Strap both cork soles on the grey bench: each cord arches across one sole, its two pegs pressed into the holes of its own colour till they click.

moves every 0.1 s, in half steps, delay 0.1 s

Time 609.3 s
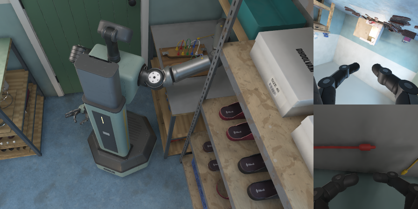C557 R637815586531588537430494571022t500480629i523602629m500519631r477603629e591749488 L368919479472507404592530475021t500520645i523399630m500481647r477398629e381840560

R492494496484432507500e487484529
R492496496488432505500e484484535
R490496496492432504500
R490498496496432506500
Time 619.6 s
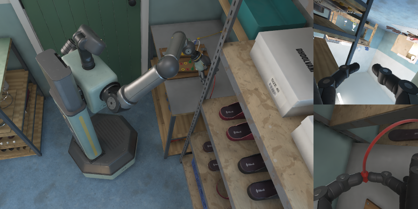C557 R595778482572564474432559456006t500486629i523586642m500510632r477578646e520708435 L344920510428507431568530433021t500520645i523399630m500481647r477398629e395840575

hold
hold
R498498498502486504500
R496498500504468510500
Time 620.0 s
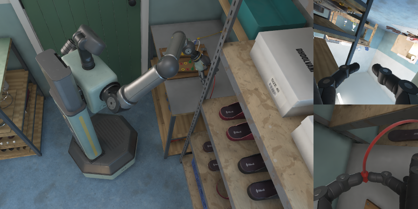C557 R595778482572564475432559456006t500486629i523586642m500510632r477578646e520708433 L344920510428507430568530433021t500520645i523399630m500481647r477398629e395840575

R490498504505450512500
R481500513506436510500t500513492i500503498m500477482e524544371
R471504531508428502500e540580368
R462508544508428496500e545602384
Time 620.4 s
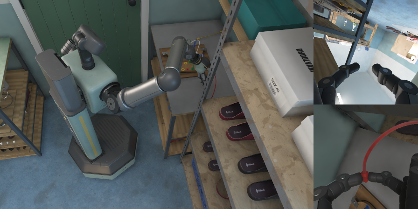C557 R591778485571570506450556434006t500486629i523586642m500510632r477578646e525718407 L344920510428507430568530433021t500520645i523399630m500481647r477398629e395840575

R453512558509432488500t500516489m500474478e540602418
R447514572509436480500t500518487m500471474e533594441
R441518580505444474500t500520485m500469470e525568473
R438526583497452468500t500522483m500466466
